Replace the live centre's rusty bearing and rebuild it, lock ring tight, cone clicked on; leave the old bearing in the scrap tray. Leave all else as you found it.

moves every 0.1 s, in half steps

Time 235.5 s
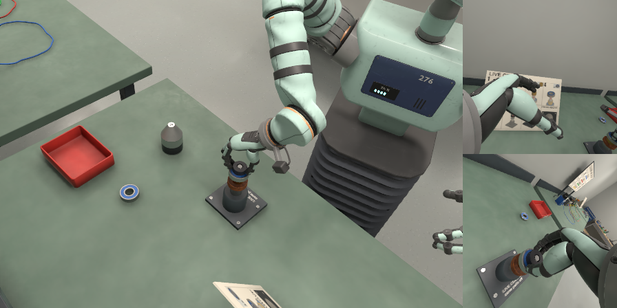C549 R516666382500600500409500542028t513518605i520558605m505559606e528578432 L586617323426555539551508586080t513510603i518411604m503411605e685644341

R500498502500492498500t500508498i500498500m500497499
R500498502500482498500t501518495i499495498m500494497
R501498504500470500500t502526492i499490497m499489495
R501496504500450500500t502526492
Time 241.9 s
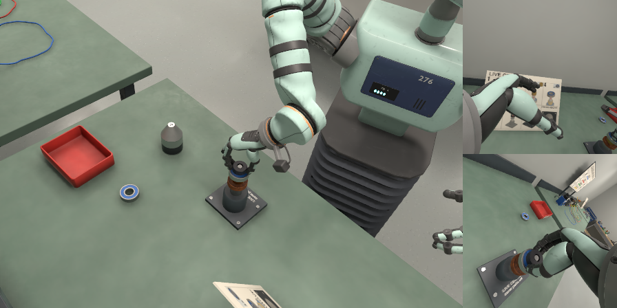C549 R516666382500600500409500541028t513518605i520558606m506559606e528578433 L586617324426555539551508586080t513510603i518411604m503411605e685644341

R500496502500482500500t501516496i499492498m499494498
R500498502500470500500t502520494i499489497m499492497
R499498504500450500500
R499498504500430500500t501520495i498488497m500491497e442522551
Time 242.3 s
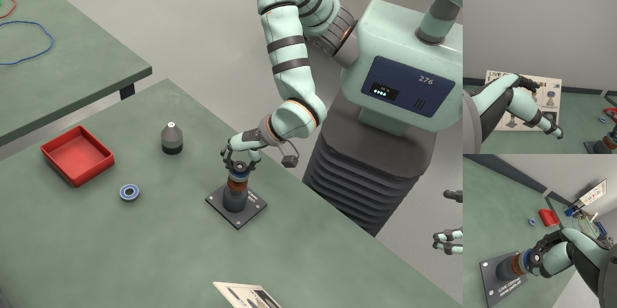C549 R516666382500600500402500518024t514520604i521557605m505557605e524578437 L586617323426554539551508586080t513510603i518411604m503411605e685644341

R498498502500416500500t500520494i498489497e423542569
R498498502500408498500e416562583
R498498502498406498500
R498498502498406500500
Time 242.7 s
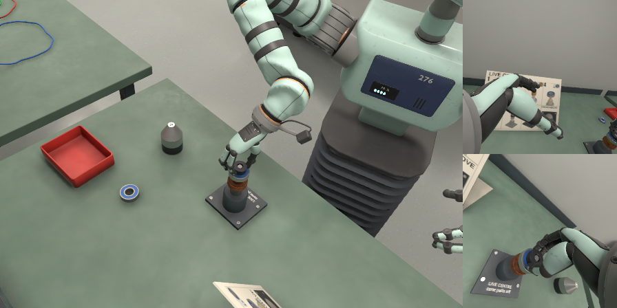C549 R516666382501600501408501460024t513520604i520556605m505557605e508589455 L586617324426555539551508586080t513510603i518411604m503411605e685644341

R500496502498404500500
R500496502500404500500
R498498502500404498500
R498498502500404498500
